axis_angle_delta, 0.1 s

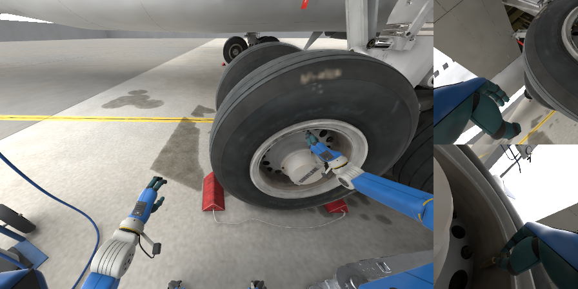R 692 -430 690, 98 -2 22, -9 88 46, 2, tips 16 35 124, 16 58 125, 6 45 64. L 470 206 583, 81 -13 -57, -57 9 -82, 49, tips 15 -15 124, 21 -79 125, 4 -80 125. Base. Head 0 37. Camera 138 -2 1056, 80 0 -60, 0 -100 0

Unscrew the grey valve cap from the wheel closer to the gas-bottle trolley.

right position: 0.1 0.0 -0.1; rotation: -0.98 0.03 -0.21 30.2; gripper: 0.0; thumb: 0.4 2.3 -0.9; index: 0.5 -2.3 -1.0; middle: 0.0 0.0 0.0
left position: 0.0 0.0 0.0; gripper: 5.0; thumb: 0.0 0.0 0.0; index: 0.0 0.0 0.0; middle: 0.0 0.0 0.0
base: 0.0 0.0 0.0
